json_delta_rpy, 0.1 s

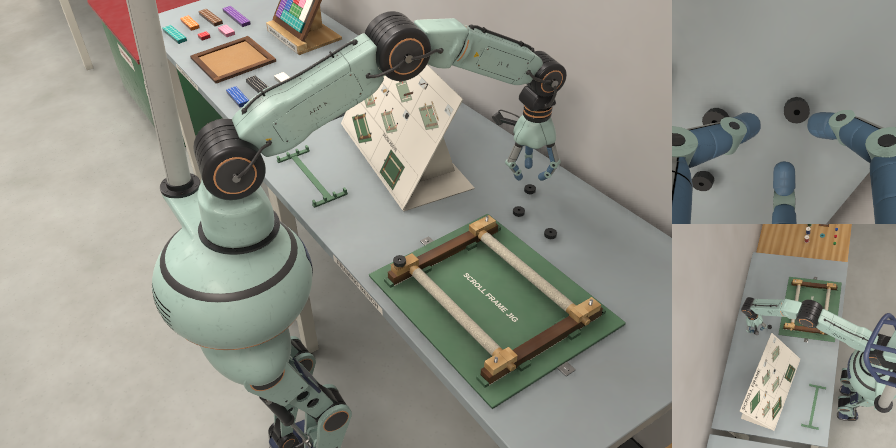R 640 -141 73, -1 0 -100, 99 -13 -1, 41, tips 0 -28 146, 25 14 147, -25 15 146. Base. Camera -298 -1018 1047, 33 67 -66, 86 -51 -10

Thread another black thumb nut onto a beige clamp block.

{"arm": {"position": {"x": 2.9, "y": 0.5, "z": -6.1}}}
